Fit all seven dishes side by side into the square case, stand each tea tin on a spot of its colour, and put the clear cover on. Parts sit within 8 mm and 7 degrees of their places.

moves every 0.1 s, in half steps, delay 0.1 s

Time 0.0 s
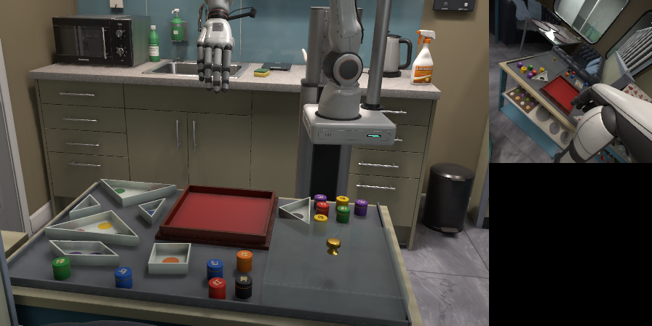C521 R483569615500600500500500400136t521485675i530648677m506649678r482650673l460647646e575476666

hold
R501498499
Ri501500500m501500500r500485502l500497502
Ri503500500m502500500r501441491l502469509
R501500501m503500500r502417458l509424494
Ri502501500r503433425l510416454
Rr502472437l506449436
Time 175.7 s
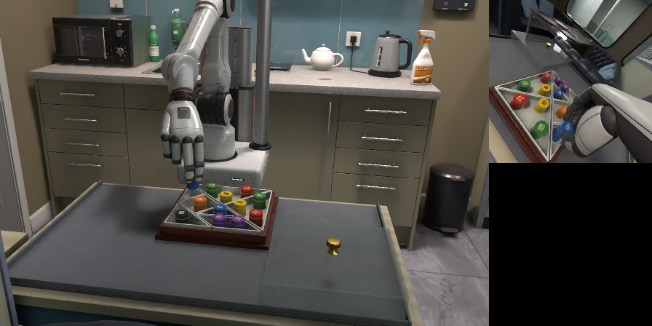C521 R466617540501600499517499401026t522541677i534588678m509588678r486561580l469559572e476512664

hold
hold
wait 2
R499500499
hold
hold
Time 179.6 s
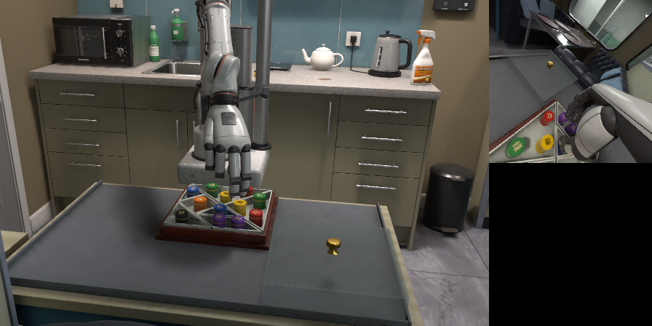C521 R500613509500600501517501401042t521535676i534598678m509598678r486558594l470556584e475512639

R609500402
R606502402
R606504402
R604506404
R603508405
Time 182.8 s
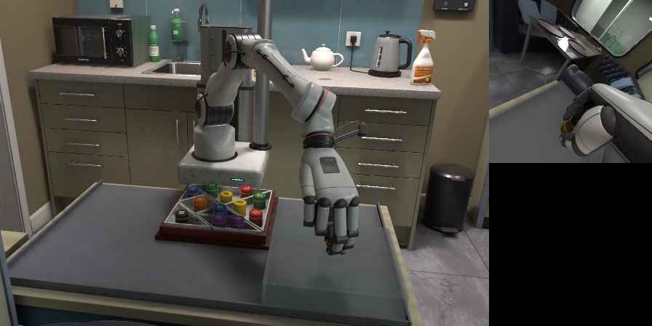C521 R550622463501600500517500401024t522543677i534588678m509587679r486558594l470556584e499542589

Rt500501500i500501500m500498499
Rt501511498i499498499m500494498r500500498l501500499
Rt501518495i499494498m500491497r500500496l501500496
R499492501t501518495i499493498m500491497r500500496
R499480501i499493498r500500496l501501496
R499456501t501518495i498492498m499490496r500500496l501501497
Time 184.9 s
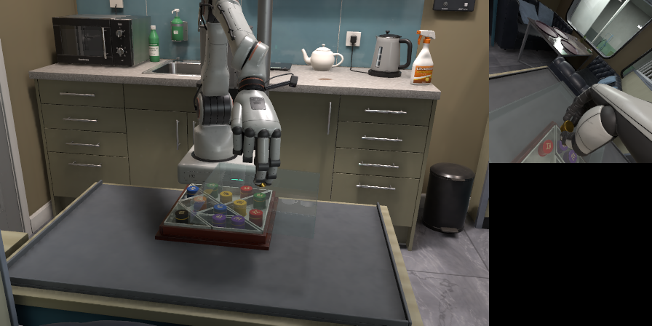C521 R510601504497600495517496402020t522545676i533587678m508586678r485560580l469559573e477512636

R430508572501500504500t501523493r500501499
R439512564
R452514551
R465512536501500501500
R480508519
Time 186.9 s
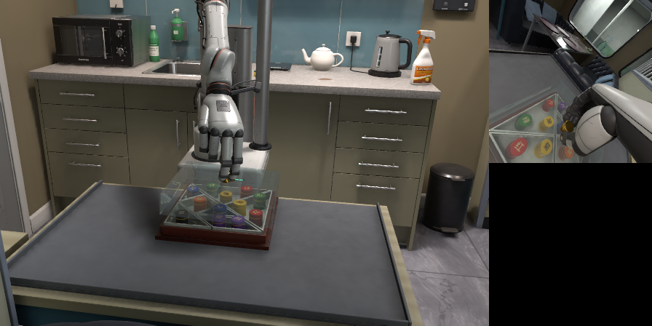C521 R490609525494600493520494402020t521545676i534586678m508586678r486561579l469559572e473511657

R490504496
R489504494
R490502496
R494504497
R496506498
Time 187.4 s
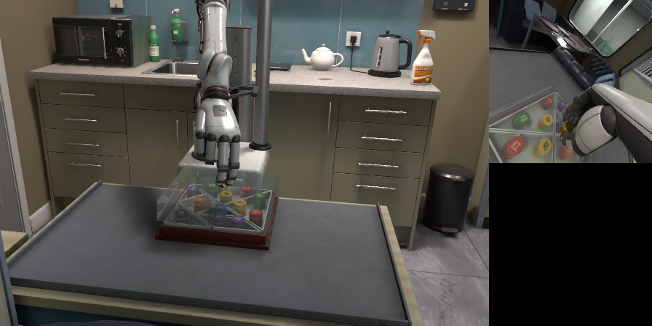C521 R488612523494600493520494402020t521545676i534586678m508586678r486561579l469559572e473511655

R497510500501500499500
R497510500502500496500
R497512500502500496500
R497512500503500494500
R497512500503500494500
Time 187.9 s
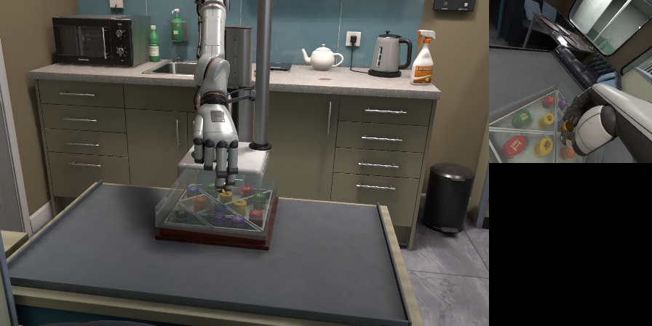C521 R488616523496600494520495402020t521545676i534587678m508586678r486561579l469559572e473511652

R497508500503500494500
R497506500
R497502500501500499500
R499500501
hold
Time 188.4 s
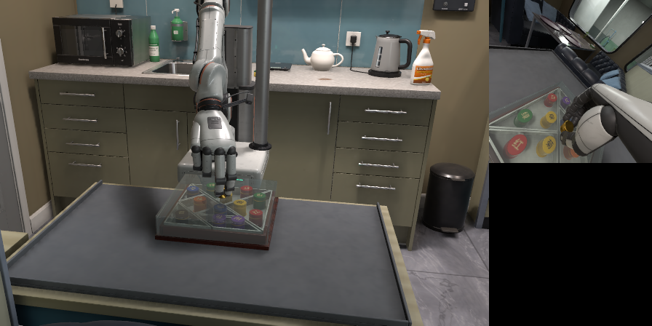C521 R488619522500600497520497402020t521545676i534587678m508586678r486561579l469559572e473511649

hold
R499500501t500512497i499495499m500493498
R499502501t500499500i500499500m500499500
Ri500501500m500501500
Rt500499500i500502500m500502500
R500502503t500499500i500502500m500502500
Rt500498500i500503500m500503500
Rt500492500i500509500m500510500r500500504l500500503
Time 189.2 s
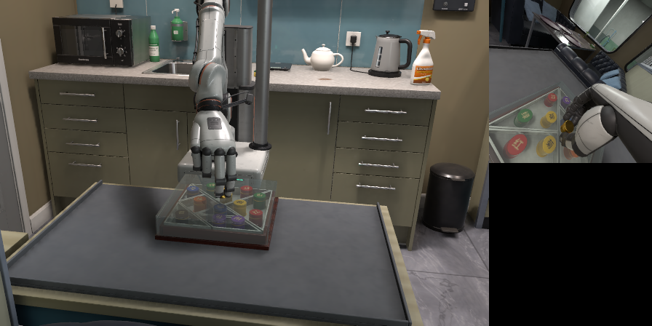C521 R488619522500600497520497402025t522542677i534589678m508588678r486561579l469559572e473511648

Rm501511499r500498505l500499505
Rm501507500r500497510l501496506
Rl501497506
R499492501m500499500r500500505l500500504
R499484501r500500503l500501504
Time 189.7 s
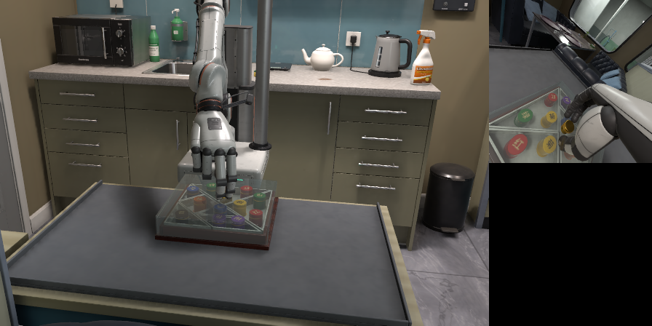C521 R488619523500600498520498402042t521535677i534598678m509599678r486557590l469555581e473511648

R499472501r500500503l501500502
R498460504t500498500i500502500m500502500l501500502
R497450517t500493500i500508500m500508500l501499501
R496444531t500488500i500512500m500512500
R494442549
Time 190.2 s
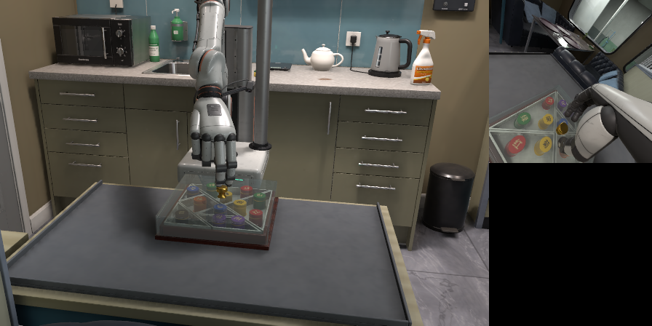C521 R487609525500600497520497402052t521530677i534604678m509604678r486558593l470556584e473511654

R493444565l500500501
R493448568
R493454559
R495468541
R497482523
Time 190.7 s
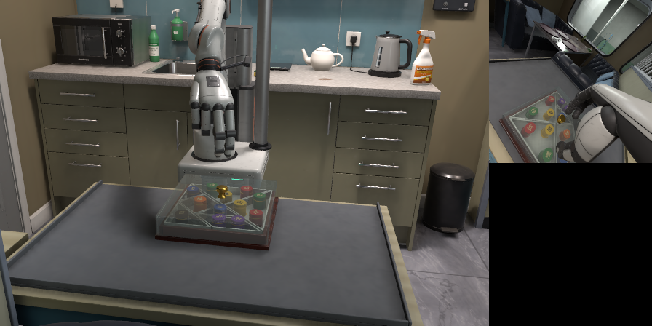C521 R486595541500600496519496402067t521522677i534610678m509610678r486558593l469555585e473514675

R498494510
hold
hold
hold
hold
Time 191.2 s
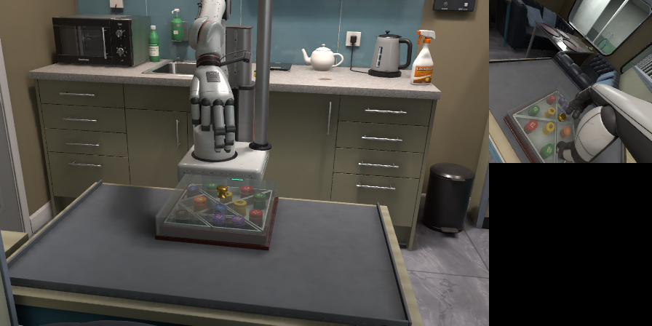C521 R485594543500600497520497402067t521522677i534610678m509610678r486558593l469555585e473515678

hold
R500500500
hold
hold
hold
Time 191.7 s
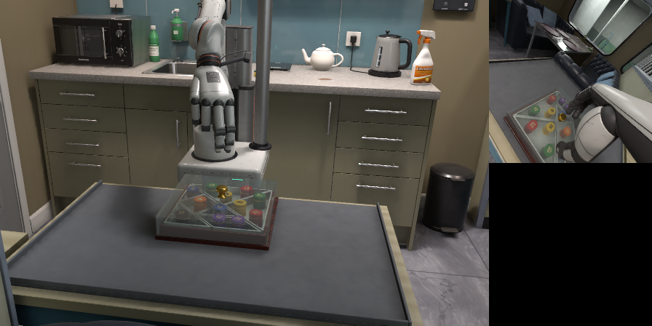C521 R485594542500600497520497402067t521522677i534610678m509610678r486558593l469555585e473514677

hold
hold
hold
hold
hold
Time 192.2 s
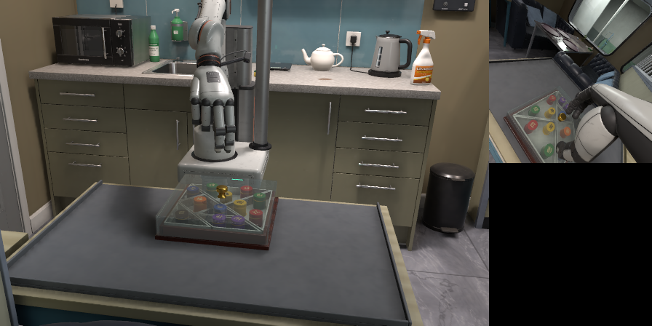C521 R485594542500600497520497402067t521522677i534610678m509610678r486558593l469555585e473514677

done
